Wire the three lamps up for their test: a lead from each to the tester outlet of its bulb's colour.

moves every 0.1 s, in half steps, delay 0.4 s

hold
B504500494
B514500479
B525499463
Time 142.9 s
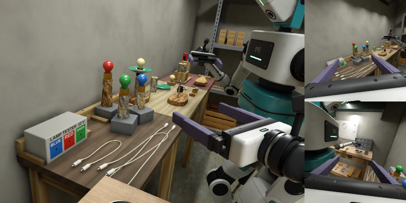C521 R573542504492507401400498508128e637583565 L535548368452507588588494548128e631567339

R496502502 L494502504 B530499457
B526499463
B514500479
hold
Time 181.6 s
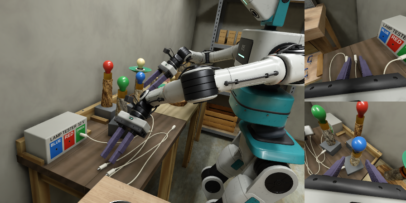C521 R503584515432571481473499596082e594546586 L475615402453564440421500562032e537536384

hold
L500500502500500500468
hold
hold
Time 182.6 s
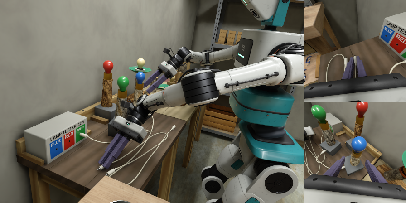C521 R503584515432571481473499596082e594546586 L473619400453564440422500562012e537538383

L492446504500512500500
L482434507500520500500
L475438511500530498500
L469450516500536498500
L469466516500536498500e510466467
L467486518500536498500
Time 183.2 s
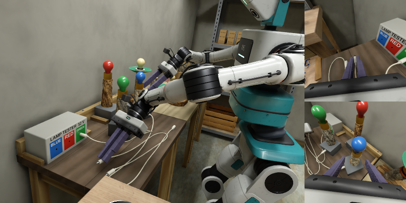C521 R503584515432571481473499596082e594546586 L472611401449565443426500567012e537535380

L467502518500536498500
L467510518502536500500
L469514518502536500500
L473512515502538498500
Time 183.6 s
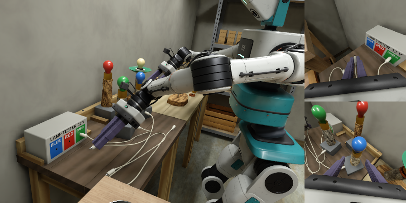C521 R503584515432571481473499596082e594546586 L465602404437565458446501584012e539526372

L475504515502538498500
L477496515502536500500e513486477
L479492515502536500500
L481490517502536500500
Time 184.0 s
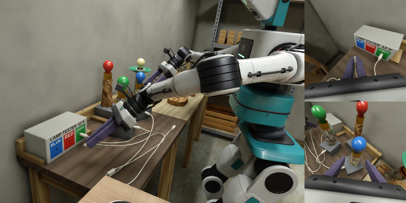C521 R503584515432571481473499596082e594546586 L457604408428566480475501597012e543525366

L483494515502536502500
L481502517500536502500
L479514517500536502500
L479526519502534504500
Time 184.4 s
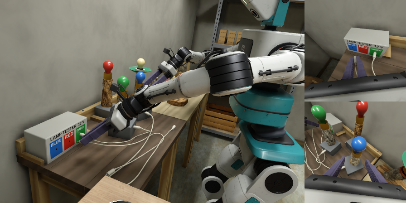C521 R503584515432571481473499596082e594546586 L453603411426567499499500600012e545523362

L483534517502532504500
L487528513500524502500e496518508
L490518509500514502500e498514506
Le498504504
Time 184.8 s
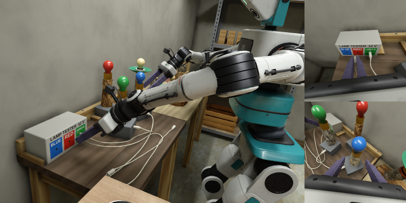C521 R503584515432571481473499596082e594546586 L449605415427566519525500597012e547522359

hold
L500500500
hold
hold
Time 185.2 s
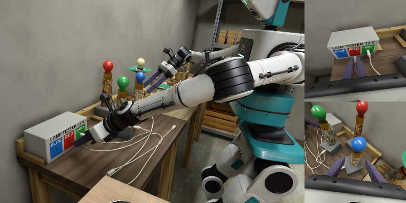C521 R503584515432571481473499596082e594546586 L446610418430564531540500592012e546526361

L492500502
L482500507e489500517
L478500509e489500519
L480498507e493502514
L482496507500500502500e491504515
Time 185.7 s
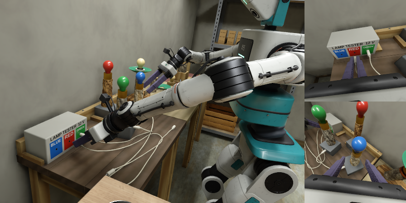C521 R503584515432571481473499596082e594546586 L446610418430564531540500592012e545526361

L482494509502500504500e495508510
L477492511502500506500e493512512
L473490513e495514512
L477488513502500506500e496514508
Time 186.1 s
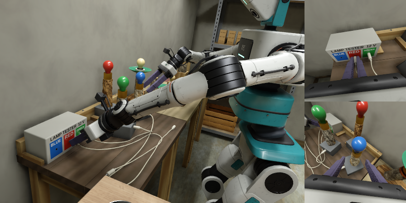C521 R503583515432571481473499596082e594546586 L442610419430564531540500592012e543526365

L483488511
hold
hold
L488490507502502504500
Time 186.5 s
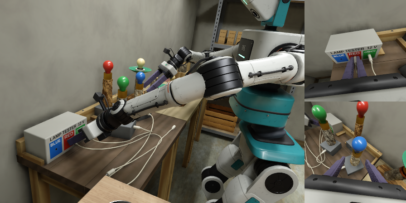C521 R503584514432571481473499596082e594547586 L440610420429564530540500592012e542527367

L494494504502500502500
L498496502500500500500
L502498500
L502498500500500500500
hold
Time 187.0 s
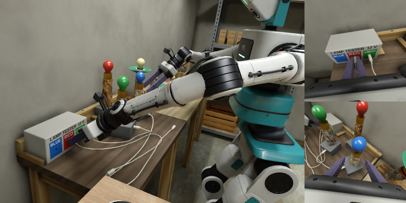C521 R503584515432571481473499596082e594546586 L440610420429564531540500592012e542527367

hold
L502498500500500500513
hold
hold
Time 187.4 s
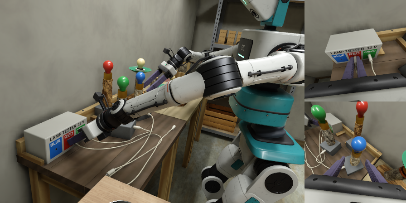C521 R502584515432571481473499596082e594546586 L440610420430564530540500592012e542526367

hold
R500496500 L504498498
R506478504 L522482491
R514456505 L539468484502498498500
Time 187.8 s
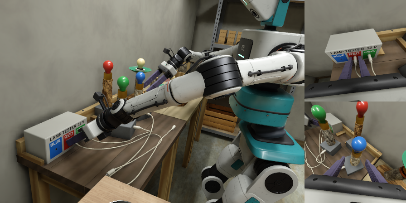C521 R503584515432571481473499596082e594546586 L440610420430564530540500592025e542526367

R522434505 L547466480502486496500
R522422505 L545476482500472496503
R506420502 L539486484500466496500e513508483
R488428499 L533494484500464496504
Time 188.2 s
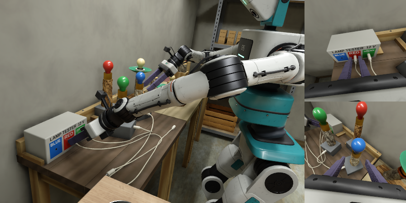C521 R503580515432571481473500596082e594546586 L443607419430564530539500592025e544526364

R478452495 L531502486500462496500
R478476493 L535506486500462496506
R486490495 L537506486500462496500
R496496498 L539504486500462496500
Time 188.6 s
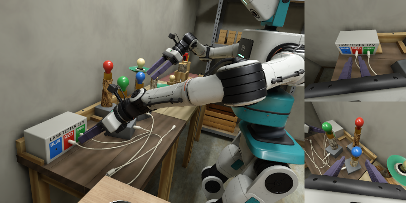C521 R506564516432571481473499596082e593539588 L453602414427566515520499598025e550526355

L541500484498462498500
L543494486498464498500
L545492486500464498500e485498521
L545490486500462498500
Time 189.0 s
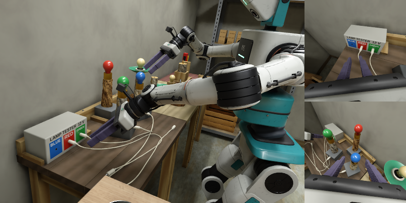C521 R502559515432571481473500596082e588536586 L461603411427568494491499600031e549528357

L545492484500462498500
L545500486500462498500
L545512486500462498500
L545522488500462498500
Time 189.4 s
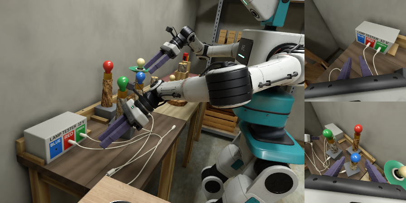C521 R503559515432571481473499596082e588536586 L471601407434569472460499592031e545529362

L543532488500464498500
L542538490500466498500
L530532492500476498500
L518522497500486500500
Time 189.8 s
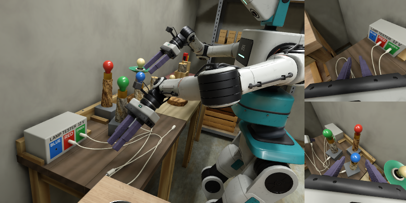C521 R503559515432571481473499596082e588536586 L480603405443570457439499579031e543531366

L508510498
hold
hold
hold
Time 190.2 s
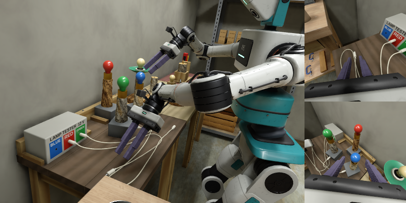C521 R503559515432571481473499596082e588536586 L488610403455571446423500564031e541537372

L487508485500500498496
L474516469500498498490
L468522464
L468522466
L479522475e504500494
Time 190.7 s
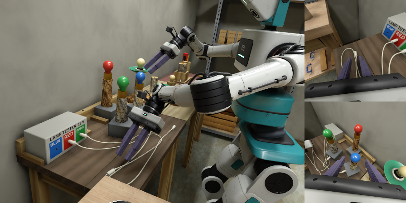C521 R503559515432571481473499596082e588536586 L489610402455571445422500563031e541538372

L487520489500502502500
L486512503500506502500
L485506511500508500500
L485500513500510500500
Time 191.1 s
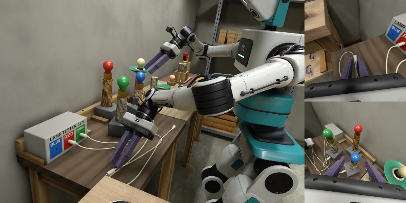C521 R503559515432571481473499596082e588536586 L482615395457571444421501562021e542539371

L487498511500508500500
L492500504
L496500502
hold
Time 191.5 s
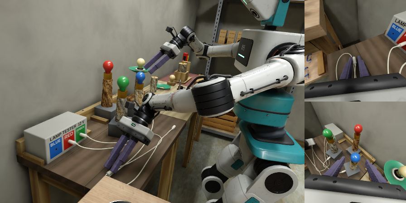C521 R503559515432571481473499596082e588536586 L479618395454571446424500565021e542539371

hold
L500504500500502500500
L500508500500504500479
hold
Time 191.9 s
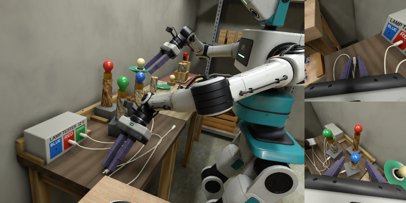C521 R503559515432571481473499596082e588536586 L477618396453571447426500567021e542539372

hold
hold
hold
L500504500
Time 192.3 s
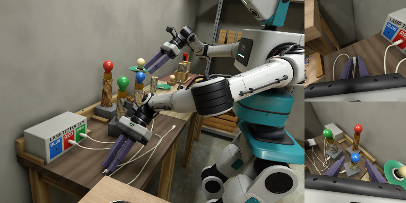C521 R503559515432571481473499596082e588536586 L477618396452571448427500568021e542539371

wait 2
L501478512502504500500
L502452530502510500500
L501436558500520500500
L506440584498530500500e487470513
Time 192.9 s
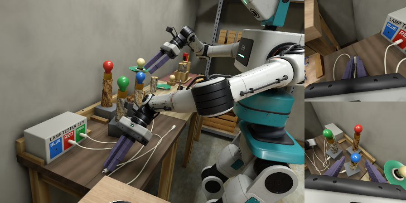C521 R503559515432571481473499596082e588536586 L477618396452570448427501569012e542539371

L511450592498534500500e487474515
L519464587500536500500e491482513
L528480581500538500500e494488508
L536490576500538500500
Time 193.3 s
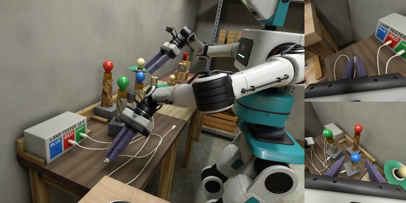C521 R503559515432571481473499596082e588536586 L478610403447571453433500575012e542536371

L542494580500538500500
L549494588500538500500
L547488596502536500500
L539480604502534498500e482490543
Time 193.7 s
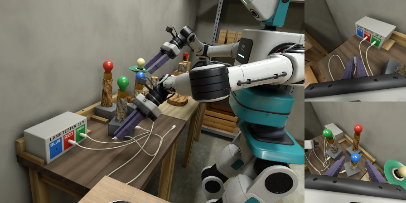C521 R503559515432571481473499596082e588536586 L482602422436570469456500590012e539531373

L528478611500534498500e479484555
L516482613500532500500
L494490612502532500500
L476504609502534500500
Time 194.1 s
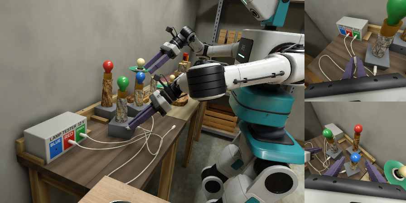C521 R503559515432571481473499596082e588536586 L492600441430570488483500599012e538532377

L457524598500532500500e492502546
L444542585500530500500
L436552569502528500500
L437554553502526500500
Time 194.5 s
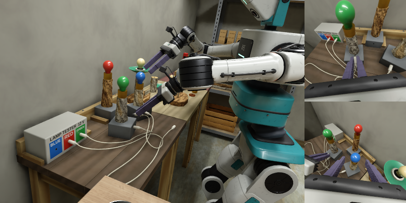C521 R503559515432571481473499596082e588536586 L496596466430571505508500600012e534530390

L452542535502518500500
L471526520502512502500
L486514507
hold
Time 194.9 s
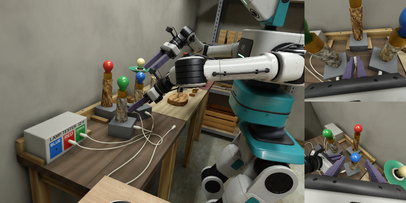C521 R503559515432571481473499596082e588536586 L485604485433571521530500595012e533532400

hold
hold
L490500503
L480500507
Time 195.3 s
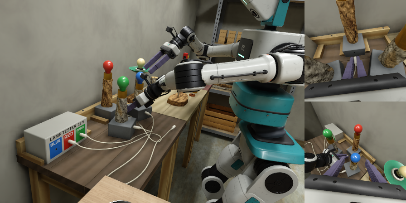C521 R503559515432571481473499596082e588536586 L478610491435570528539500592012e534536403

L480500509
L482500507
L482500505500500502500
L478498505500500504500
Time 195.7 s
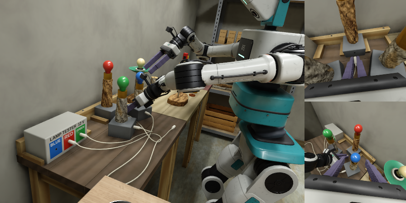C521 R503559515432571481473499596082e588536586 L477610491435570528539500592012e534536403

L472496505502500506500e499496512
L470494506502498508500e501498510
L476494503
hold
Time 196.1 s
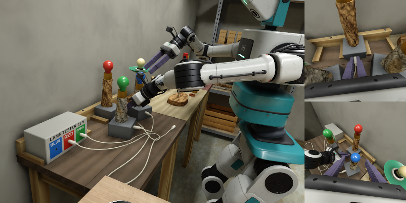C521 R503558515432571481473499596082e588536586 L474610493435570528539500592012e534536405

hold
L484496501502500504500
L492498500500500502500
L498500498500500500500
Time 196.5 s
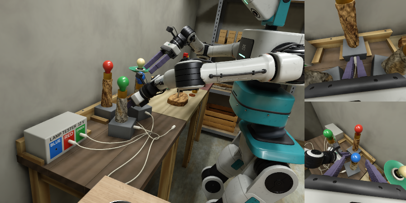C521 R503558515432571481473499596082e588536586 L472610493434570528539500592012e534536407

L502502498
L502502498500500500500
hold
hold
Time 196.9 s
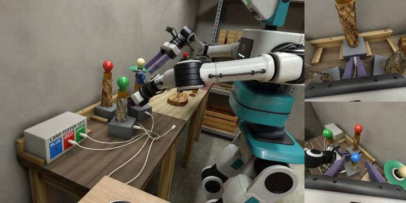C521 R503559515432571481473499596082e588536586 L472610493435570528539500592012e534536407

L502502498500500498513
hold
hold
hold
hold
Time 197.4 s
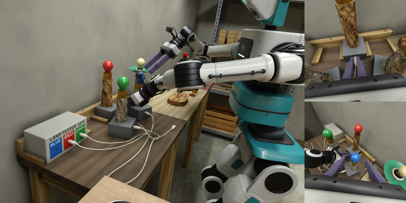C521 R502559515432571481473499596082e588536586 L472610493435570528540500592012e534536406

L500498500
L510488495
L529468488
L549454475500506500500
L560450457500520500500e501458414
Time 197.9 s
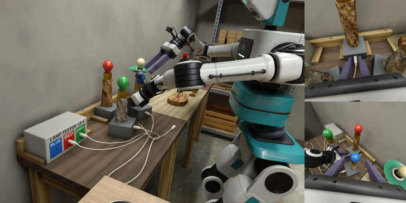C521 R503559515432571481473499596082e588536586 L473610493435571528540500592025e534536406

L565450445502530500503e510452393
L569454438502536500500e524456383
L565458435502540500504e536454384
Re502494504 L554460429502540500500
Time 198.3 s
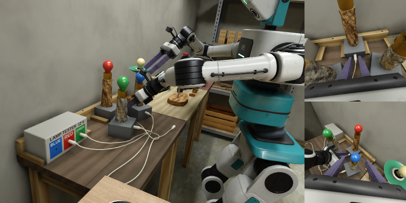C521 R503559515432571481473500596082e588536586 L479604490436571529541500591025e533532400

L538460422500538498500
L520460415500538498500
L510468423502536500503
L507478448504530500500
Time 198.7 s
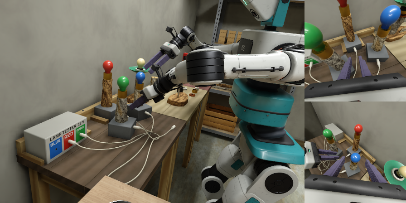C521 R503559515432571481473500596082e588537586 L493594477445569546563499578029e538522375

L508488466502524500500e525460483
L509492474500520502500e521490481
L517498479500524500500e524530469
L527504483502532500500
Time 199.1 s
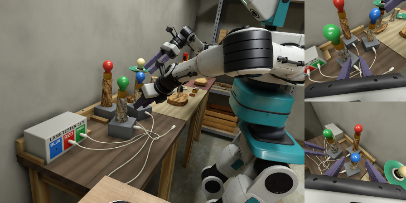C521 R503559515432571481473500596082e588536586 L498586459460569560582498557032e551510355

L533508482502536500500
L535506482502538502500
L544516500502540502500
L553534527504540502500
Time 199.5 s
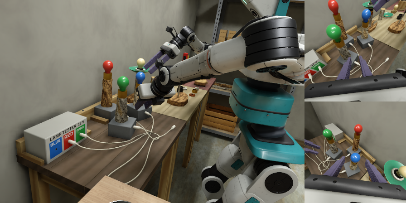C521 R503559515432571481473500596082e588536586 L500584453470568567591498542032e556508349

L559548547502540502500
L561552553502540502500
L561552555502538500500
L561554555502538500500
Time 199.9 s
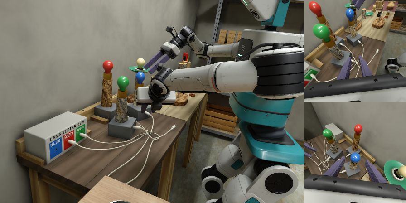C521 R503559515432571481473499596082e588536586 L509586450490567574599498515032e560518345

L559556553502538502500
L559558549502536502500
L548548540502528500500
L531534526502520500500e480518537
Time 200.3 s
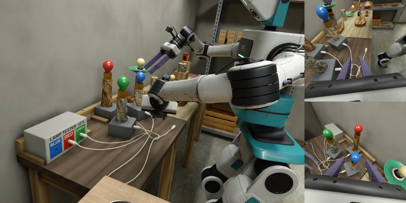C521 R503559515432571481473499596082e588536586 L522597461512565575599499485032e552526352

L517518515500512502500e489506521
Le496504508
L500502500
hold
